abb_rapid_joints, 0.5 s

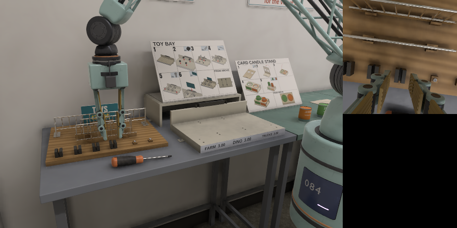R joints 35 40 103 0 37 59, 660 -437 78, 0 0 -100, -100 7 0, 38. Torso joints 127. Base. Camera 827 393 411, -41 -86 -31, -90 43 0
MoveAbsJ [34.8,39.7,103.4,0.2,37.0,58.9], vmax, fine, tool0;
g_MoveTo 38.4;
Set_torso [126.6];
Set_base [0.0,0.0,0.0];

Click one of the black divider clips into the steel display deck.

MoveAbsJ [34.9,41.7,104.4,-0.1,33.6,59.1], vmax, fine, tool0;
